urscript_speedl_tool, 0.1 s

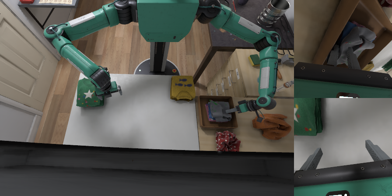R -226 789 332, -1 100 1, 96 1 27, 110. L 542 923 272, -53 85 2, -81 -50 -32, 22. Base. Camera 970, -1 93 37, 100 1 0

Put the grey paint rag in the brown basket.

speedl(in_tool([0.000, 0.000, 0.000, 0.00, 0.00, 0.00]), a=5) # right
rq_move(0) # right
speedl(in_tool([-0.006, 0.005, -0.023, 0.00, 0.00, 0.00]), a=5) # left
rq_move(204) # left
set_base([0.000, 0.000, 0.00])
